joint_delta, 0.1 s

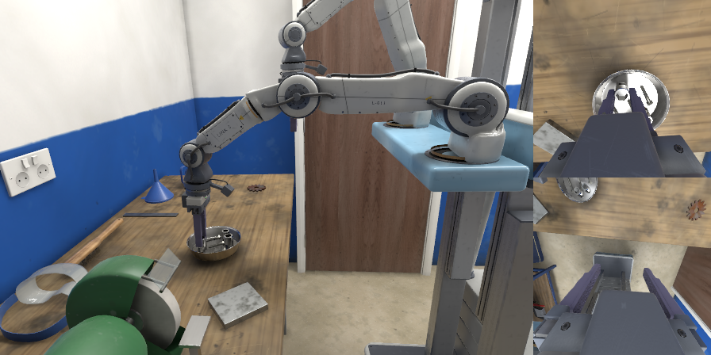R joints -16 12 114 0 54 15, 628 -89 1220, 0 0 -100, 0 -100 0, 80. L joints -7 78 46 0 52 7, 882 110 948, 7 0 -100, 0 -100 0, 26. Torso joints 893. Camera 602 857 1379, 11 -94 -32, -99 -10 -5

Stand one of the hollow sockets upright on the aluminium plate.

L503443550502505493474
